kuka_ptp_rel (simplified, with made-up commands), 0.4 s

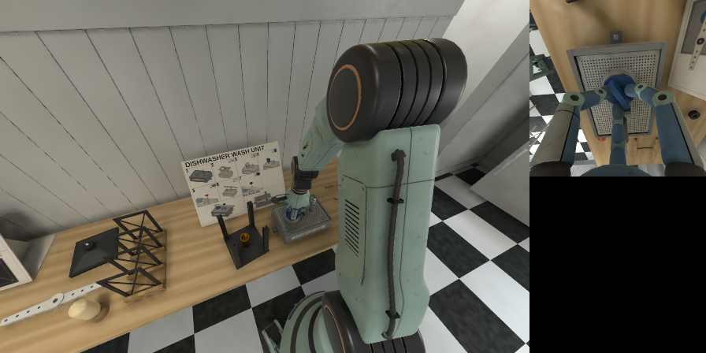R joints 22 17 129 7 27 15, 333 -139 104, 2 1 -100, 72 -69 1, 24, tips 0 -17 147, 18 10 147, -19 11 147. Torso joints 290. Base. Camera 42 169 724, 61 -35 -71, -50 -86 0

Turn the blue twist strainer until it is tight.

PTP_REL {A1 0.00, A2 0.04, A3 -0.05, A4 0.00, A5 0.03, A6 0.00}
GRIP(20.4)
SET_thumb({thumb_x 0.0, thumb_y 5.9, thumb_z 0.6})
